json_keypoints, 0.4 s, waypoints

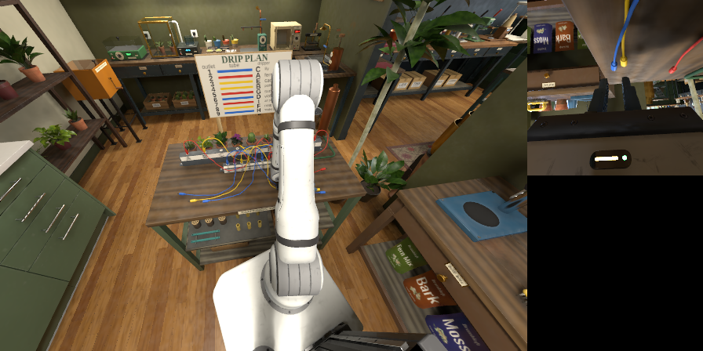R 339 -315 61, -22 -74 -64, 96 -29 1, 20. Base. Head -26 49. Camera -6 115 719, 59 -29 -75, -45 -90 0
{"arm": {"points": [364.8, -226.5, 138.1, 319.3, -309.1, 61.3, 357.7, -320.7, 61.5]}, "base": [0.0, 0.0, 0.000], "head": [-0.461, 0.855]}

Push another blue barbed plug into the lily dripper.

{"arm": {"points": [363.1, -240.8, 134.1, 317.2, -322.9, 57.5, 351.4, -334.3, 57.6]}, "base": [0.3, 0.0, 0.000]}
